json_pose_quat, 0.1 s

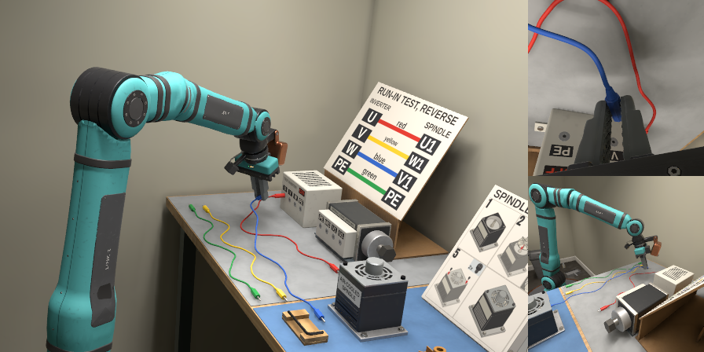R 643 378 885, 30 17 -94, -47 88 0, 11. Camera -230 -1234 1538, 45 83 -31, 89 -45 8
{"arm": {"position": [0.643, 0.378, 0.885], "rotation": [0.170, -0.240, 0.955, 0.044], "gripper": 0.011}}

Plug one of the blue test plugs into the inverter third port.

{"arm": {"position": [0.666, 0.379, 0.875], "rotation": [0.180, -0.101, 0.978, 0.016], "gripper": 0.000}}
